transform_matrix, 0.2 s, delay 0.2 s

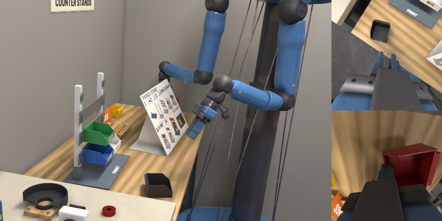R 108 -570 79, 0 0 -100, -88 48 0, 2. L 456 148 202, 49 -9 -86, -36 -93 -11, 21. Base. Camera 1274 1125 695, -55 -78 -30, -83 55 8
right matrix: -0.482 -0.876 0.002 0.108 -0.876 0.482 -0.002 -0.570 0.001 -0.002 -1.000 0.079; gripper: 0.002
left matrix: 0.791 -0.360 0.494 0.456 -0.366 -0.926 -0.089 0.148 0.490 -0.110 -0.865 0.202; gripper: 0.021
base: 0.000 0.000 0.000

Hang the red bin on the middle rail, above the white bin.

right matrix: -0.311 -0.949 0.045 0.178 -0.947 0.306 -0.095 -0.596 0.076 -0.072 -0.994 0.133; gripper: 0.000
left matrix: 0.791 -0.360 0.494 0.456 -0.366 -0.926 -0.090 0.149 0.490 -0.110 -0.865 0.202
